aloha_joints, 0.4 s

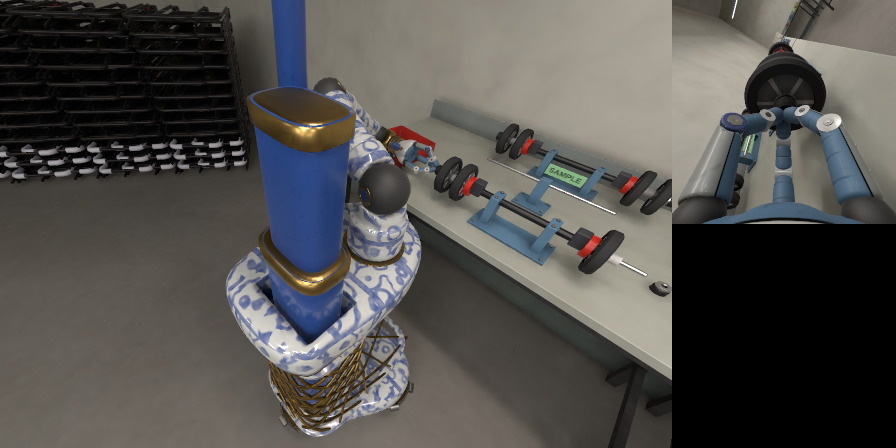R joints -75 71 -51 95 -21 86 -51, 428 67 888, -3 -100 -4, 1 4 -100, 0, tips 0 -9 144, 7 3 145, -7 3 145. Torso joints 442. Base. Camera -374 -279 1357, 53 51 -68, 73 -69 5
[-1.304, 1.234, -0.885, 1.650, -0.371, 1.494, -0.896, 0.00, 0.000, -0.009, 0.144, 0.007, 0.003, 0.145, -0.007, 0.003, 0.145, 0.442, 0.000, 0.000, 0.000]

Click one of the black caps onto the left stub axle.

[-1.297, 1.219, -0.893, 1.713, -0.384, 1.436, -0.883, 0.23, 0.000, 0.017, 0.127, -0.026, -0.015, 0.114, 0.026, -0.015, 0.114, 0.441, 0.000, 0.000, 0.000]
